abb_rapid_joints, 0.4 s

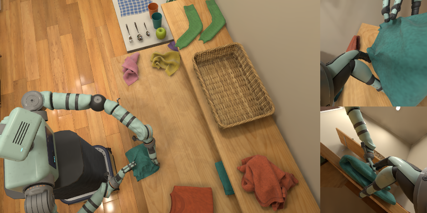R joints -2 31 -28 112 44 30 -41, 456 -156 807, 88 32 -34, 32 12 94, 78, tips 12 -6 105, 18 85 106, 3 84 106. L joints 91 11 -76 46 116 -53 -39, 595 -135 812, 21 -1 -98, 4 100 0, 81, tips 12 10 103, 18 -89 104, 3 -89 106. Torso joints 185. Base. Camera 601 -382 2130, 7 37 -93, 96 -28 -4
T_ROB_R: MoveAbsJ [-1.9,31.0,-27.6,112.4,44.1,30.1,-41.2], vmax, fine, tool0;
T_ROB_R: g_MoveTo 78.1;
T_ROB_R: Set_thumb [12.5,-6.3,104.5];
T_ROB_R: Set_index [18.1,84.9,105.6];
T_ROB_R: Set_middle [3.2,84.0,105.6];
T_ROB_L: MoveAbsJ [90.7,10.7,-75.7,45.8,116.3,-53.3,-38.8], vmax, fine, tool0;
T_ROB_L: g_MoveTo 80.6;
T_ROB_L: Set_thumb [12.4,10.3,103.3];
T_ROB_L: Set_index [18.0,-89.2,104.1];
T_ROB_L: Set_middle [3.1,-89.5,105.5];
Set_torso [184.9];
Set_base [0.0,0.0,0.0];

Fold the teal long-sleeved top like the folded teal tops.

T_ROB_R: MoveAbsJ [-0.3,29.8,-27.4,111.2,44.7,28.8,-41.3], vmax, fine, tool0;
T_ROB_R: g_MoveTo 77.7;
T_ROB_R: Set_thumb [12.6,-6.3,104.6];
T_ROB_R: Set_index [18.0,84.9,105.9];
T_ROB_R: Set_middle [3.3,84.2,105.5];
T_ROB_L: Set_thumb [12.5,10.6,103.2];
T_ROB_L: Set_index [18.2,-89.5,104.7];
T_ROB_L: Set_middle [3.2,-89.7,105.5];
